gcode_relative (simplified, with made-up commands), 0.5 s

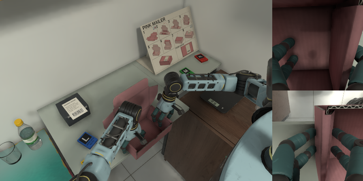R 425 -178 881, 1 17 -98, 6 98 17, 25, tips 19 -9 132, 19 32 132, -19 33 131, -19 -9 133. L 453 4 867, 2 1 -100, 11 99 1, 80, tips 19 49 131, 19 -47 131, -19 -46 132, -19 49 131. Base. Camera 135 288 1639, 49 -49 -72, -72 -70 -1

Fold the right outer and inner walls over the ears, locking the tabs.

T1 G91 G1 X-0.7 Y-6.1 Z-0.4 A0.0 B0.0 C0.0 S0.0
T1 M100 (thumb) 0.1 22.7 -15.2
T1 M100 (index) 0.0 -33.1 -15.1
T1 M100 (middle) 0.0 -36.8 -13.6
T1 M100 (ring) 0.0 30.5 -23.4
T2 G91 G1 X0.1 Y0.8 Z-0.1 A0.0 B0.0 C0.0 S65.7
T2 M100 (index) 0.0 -1.3 0.5
T2 M100 (middle) 0.0 -2.0 -0.4
